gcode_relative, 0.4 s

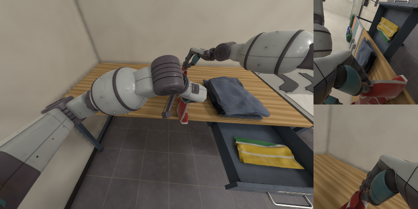R 953 -131 1009, 21 46 -86, 88 29 37, 0, tips 20 44 154, 31 61 154, 6 63 155. L 614 -102 998, 62 6 -78, -9 100 0, 0, tips 19 -52 154, 29 -65 155, 5 -64 155. Base. Head 5 45. Camera 235 7 1329, 70 6 -71, 9 -100 0

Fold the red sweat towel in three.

T1 G91 G1 X0.7 Y3.2 Z-5.2 A0.0 B0.0 C0.5 S0.0
T2 G91 G1 X0.0 Y6.9 Z-5.3
